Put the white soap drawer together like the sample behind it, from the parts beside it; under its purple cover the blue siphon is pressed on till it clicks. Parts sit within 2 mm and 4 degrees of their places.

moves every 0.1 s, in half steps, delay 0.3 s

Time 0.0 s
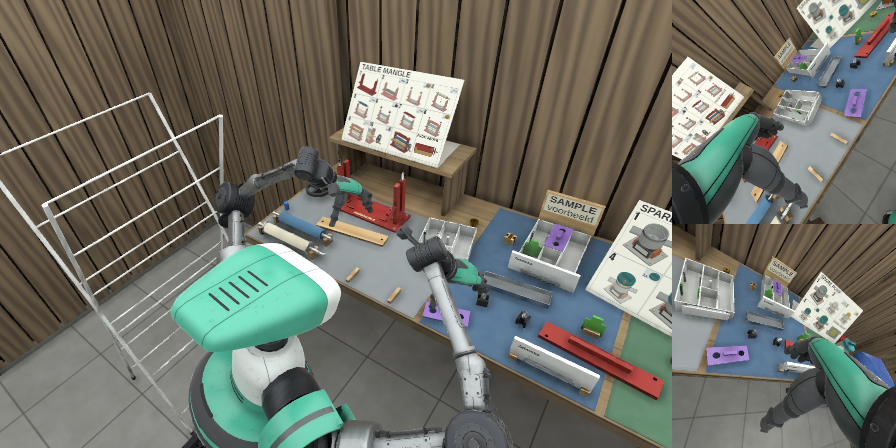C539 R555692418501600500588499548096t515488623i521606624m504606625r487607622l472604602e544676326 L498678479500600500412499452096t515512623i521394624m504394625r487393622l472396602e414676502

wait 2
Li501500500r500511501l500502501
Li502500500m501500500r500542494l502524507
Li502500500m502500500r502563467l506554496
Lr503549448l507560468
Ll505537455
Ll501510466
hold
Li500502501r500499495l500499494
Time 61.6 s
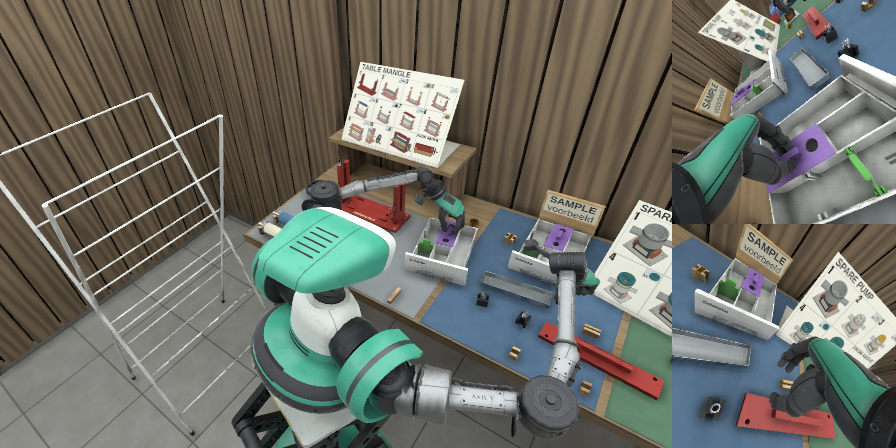C539 R638723439501600500582499557040t515519625i524574625m506574625r490540566l478539559e583695348 L582739529502600501410501544007t515466624i523444625m507443626r490457556l478458551e479697526

hold
hold
hold
Lt501492498i499504499m499504498
Lt500498500i500501500m500501500
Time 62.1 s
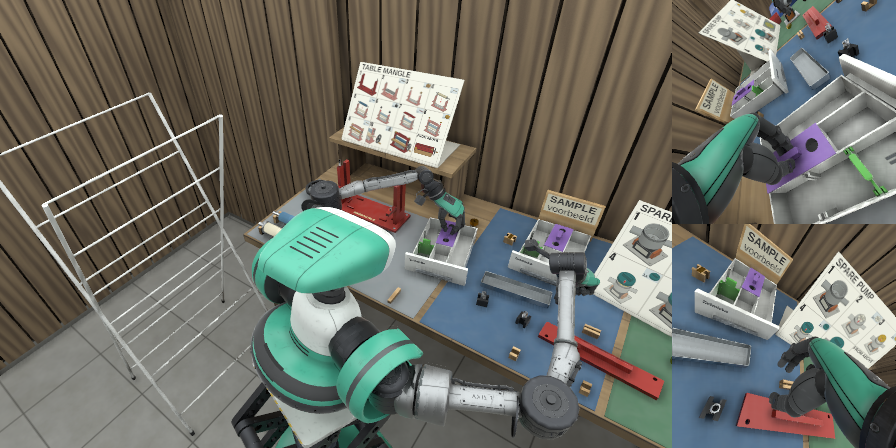C539 R638723439501600500582499557040t515519625i524574625m506574625r490540566l478539559e583695348 L582739529502600502410501544007t515466624i523443625m507443626r490457556l478458551e479697526

Lt500501500i500499500m500499500
Lt500501500i500499500m500499500
Lt500502500i500498500m500498500
Lt500503500i500498500m500497500
Lt500508500i500493500m500492500r500501502l500501501
Lt500514499i500488499m500488499r501503503l500500503
Lt500518499i500487499m500487499r500502506l500501504
Lt500515499i500491500r500501504
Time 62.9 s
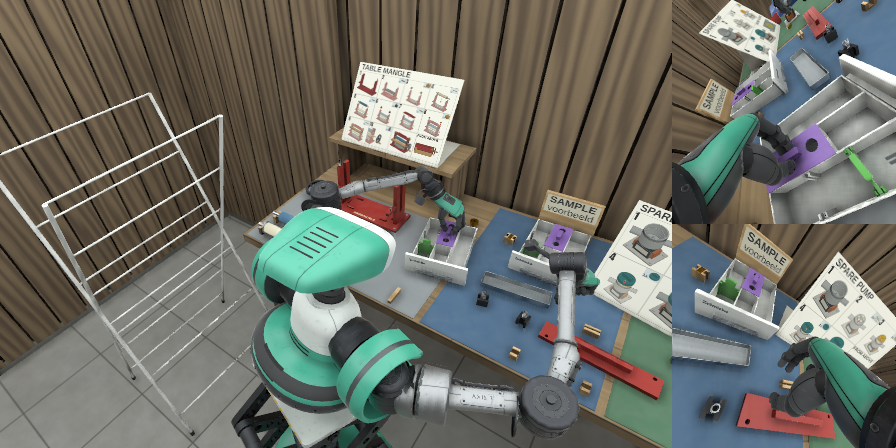C539 R638723439501600500582499557040t515519625i524574625m506574625r490540566l478539559e583695348 L582739529502600502410501544012t515468625i524441626m507440626r490457556l478458551e479697526

Lt500510499m500496500l501502504
Lt500498500r500500502
Lt500494501r500500502l501501503
Lt500493501r500500502
L499494498r500500502
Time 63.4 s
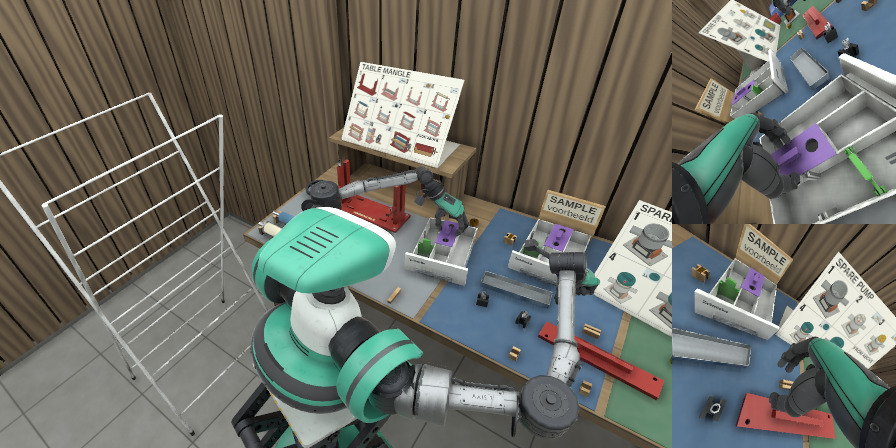C539 R638723439501600500582499557040t515519625i524574625m506574625r490540566l478539559e583695348 L582739529502600502410501544047t515488623i524426625m507425625r490460562l478460556e479697526

L499480498r500500502l500500501
L498462501r500500502
L497444500
L490428497
L477418492
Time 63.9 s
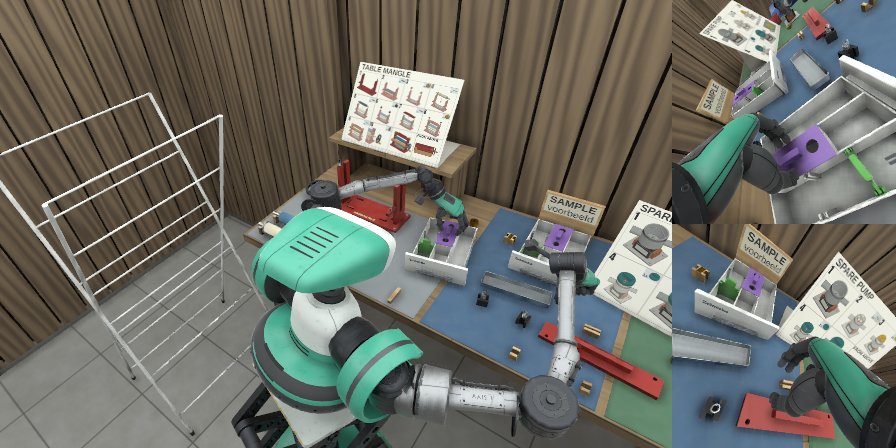C539 R638723439501600500582499557040t515519625i524574625m506574625r490540566l478539559e583695348 L582738528502600502410501544041t515481624i524426625m507425625r490460565l479461559e479697526

L459418487e469464508
L441430483e450466513
L430446481
L433462481
L441472483
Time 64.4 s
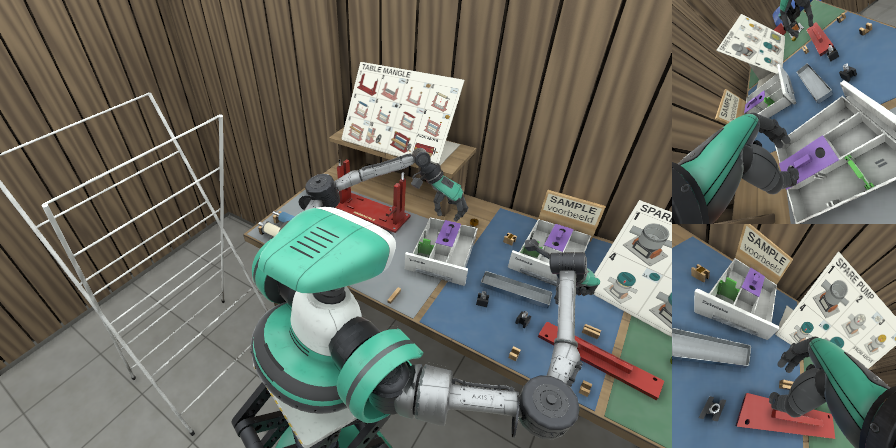C539 R638723439501600500582499557040t515519625i524574625m506574625r490540566l478539559e583695348 L577719527503600502410501544041t515481624i524426625m507425625r490460566l479461560e475690527

L452480485
L466488490
L482494496
hold
hold
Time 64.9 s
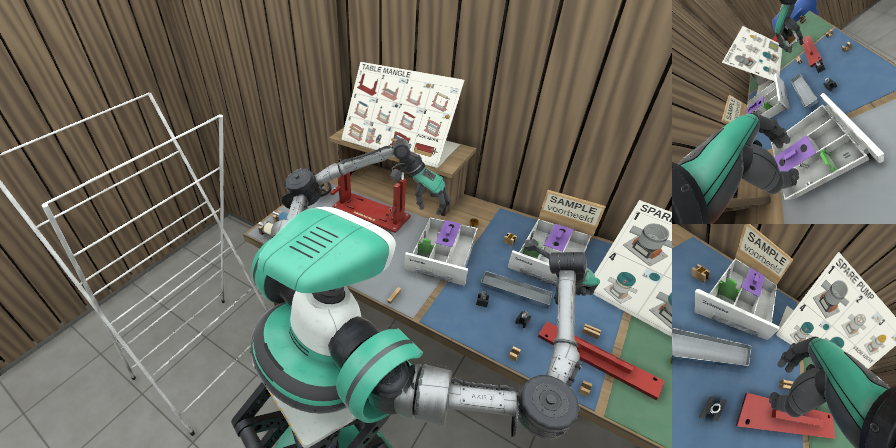C539 R638723439501600500582499557040t515519625i524574625m506574625r490540566l478539559e583695348 L561709522503600503410501544041t515481624i524426625m507425625r490460566l479461560e461687530

hold
hold
hold
hold
hold
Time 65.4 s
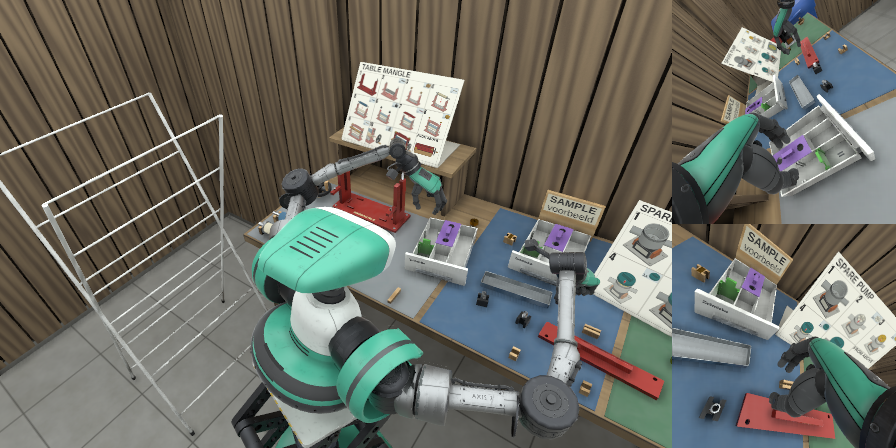C539 R638723439501600500582499557040t515519625i524574625m506574625r490540566l478539559e583695348 L559709522502600502410501544041t515481624i524426625m507425625r490460566l479461560e459687530

hold
hold
hold
hold
hold
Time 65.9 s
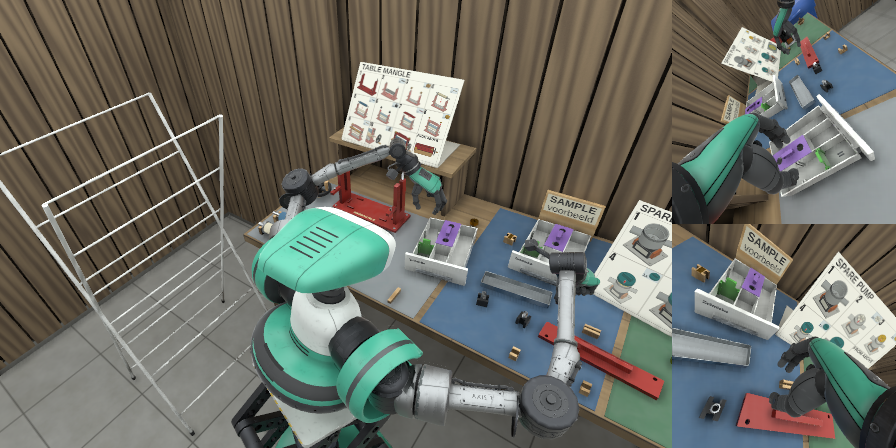C539 R638723439501600500582499557040t515519625i524574625m506574625r490540566l478539559e583695348 L559709522502600502410501544041t515481624i524426625m507425625r490460566l479461560e459687530

hold
hold
hold
hold
hold
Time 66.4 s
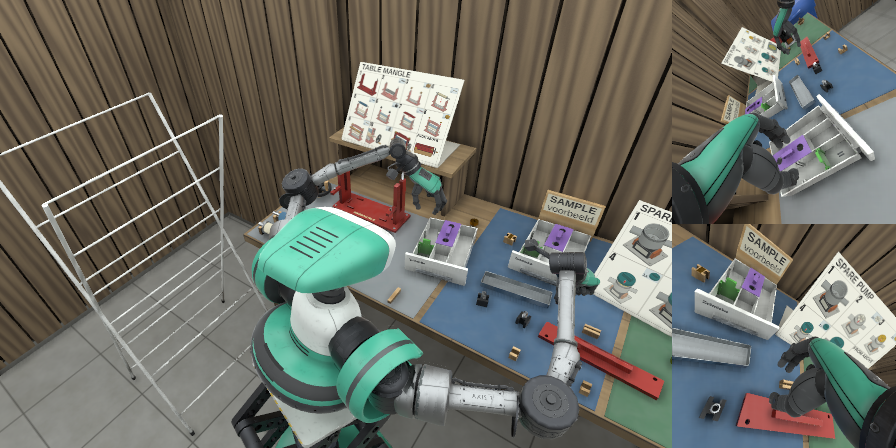C539 R638723439501600500582499557040t515519625i524574625m506574625r490540566l478539559e583695348 L559709522502600502410501544041t515481624i524426625m507425625r490460566l479461560e459687530

done
